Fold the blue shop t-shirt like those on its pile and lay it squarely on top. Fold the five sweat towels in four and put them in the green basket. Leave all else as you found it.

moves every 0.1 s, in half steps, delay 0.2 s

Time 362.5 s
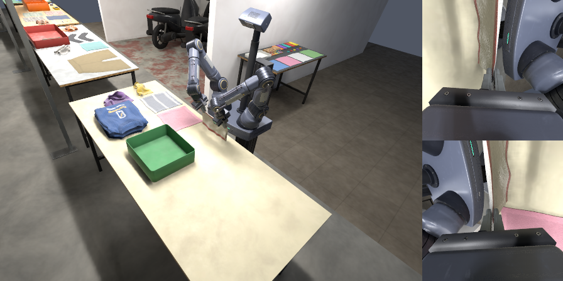C540 R504728605536589530432546443004e481630652 L540728562535589530568454557005e581626543

R483522489505500497500 L486522486505500494500
R483522489507500495500 L486522486504500493500
R483522489505500494500 L486524486504500493500
R483524489505500494500 L486524486504500493500
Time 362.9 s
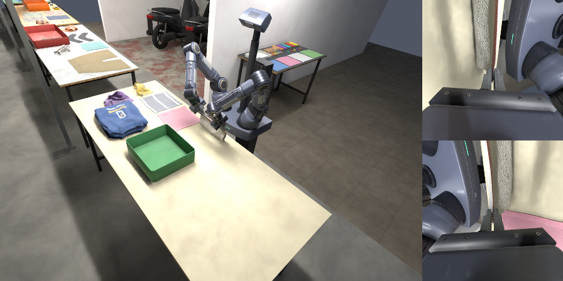C540 R501732603539586532434550445004e477634647 L537732560538586533566449555005e575630539

R482524488507500495500 L484524484505502494500
R482524488507500495500 L484524484505502494500
R482526488505500494500 L484526484504500493500
R482526488506500492500 L484526484504500493500
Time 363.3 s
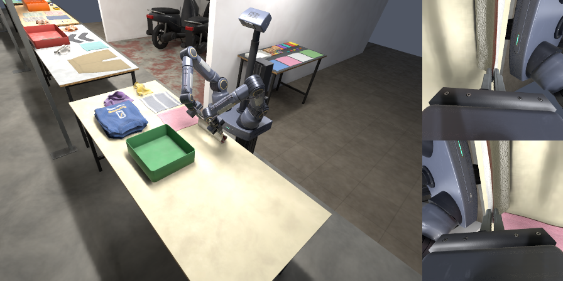C540 R498737600543583536436556447004e472640642 L534737556543583536564444553005e568635535

R482526488508500494500 L484524484506500492500
R480524486507500495500 L484524484506500492500
R482524488505500494500 L484524484505500494500
R482524488505500494500 L484524484504500493500
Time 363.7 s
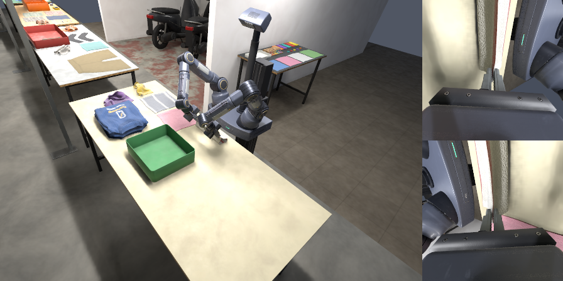C540 R494742597547579539439561449004e468647636 L530741554546579539561439551005e561642531

R483524489507498495500 L486524486504500493500
R483522489507498495500 L486524486505500494500
R485520490505500494500 L486522486505500494500
R485520490505500494500 L487520487504500493500
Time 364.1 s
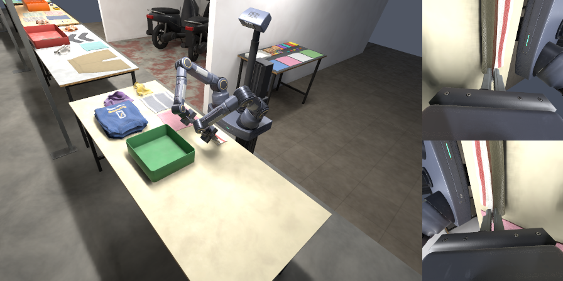C540 R490747593551575542443566452004e465653631 L526747550550575543557434548005e555649528

R485520490505500497500 L489520488502500494500
R486518491504500498500 L489520488503500497500
R486516491501500498500 L489516488
R488514493 L490514490
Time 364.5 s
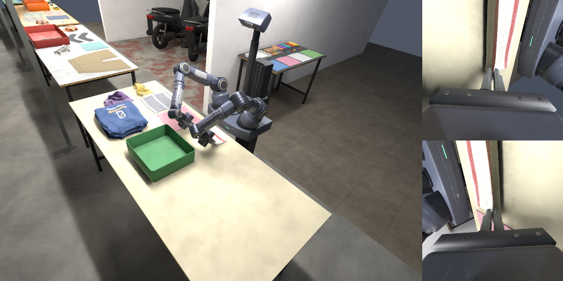C540 R487751590554572545445570454004e463660626 L523751547553572545555430546005e550655526

R493508496 L495510493498502499500
R497504500
hold
hold
